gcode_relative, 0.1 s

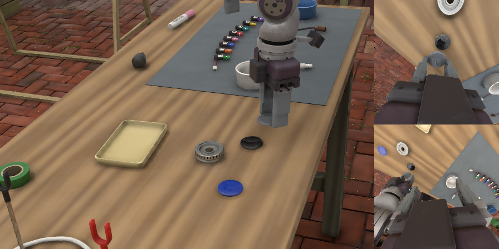R 421 -250 248, 0 0 -100, 0 -100 0, 94. L 395 -88 62, 4 -1 -100, -8 -100 1, 44. Camera 873 713 592, -30 -81 -50, -92 39 -7

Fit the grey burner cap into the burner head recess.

T2 G91 G1 X21.7 Y-2.9 Z6.2 A0.0 B0.0 C0.0 S34.4
